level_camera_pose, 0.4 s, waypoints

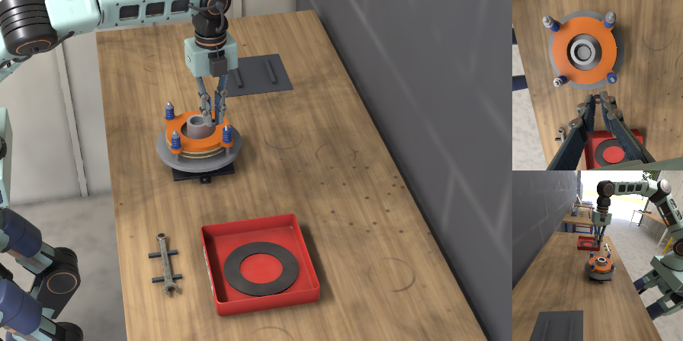R -99 1052 1489, -1 100 1, 92 1 39, 12. Base. Camera 1231, 0 63 78, 100 1 0
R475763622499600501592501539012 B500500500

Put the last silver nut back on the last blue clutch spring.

R482766630500600501564499577003
